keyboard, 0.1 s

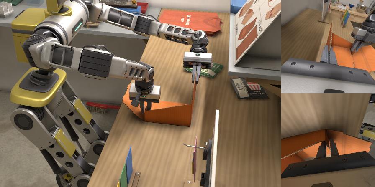R 28 913 1328, 6 96 29, -98 0 18, 14. L 220 821 1399, -16 42 -89, -98 3 19, 2. Base. Camera 950, 0 53 85, 100 -1 0

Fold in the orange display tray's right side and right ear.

R> r11 s1 L> x2
